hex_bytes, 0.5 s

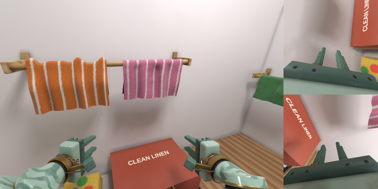R 180 337 367, -20 27 94, -1 -96 28, 34. L -188 331 360, 19 26 95, 1 96 -27, 34. Base. Head 0 20. Camera 685, 0 35 94, 100 0 0

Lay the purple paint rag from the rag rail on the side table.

800800800800800800B18800800800800800800B029B15E346C800800
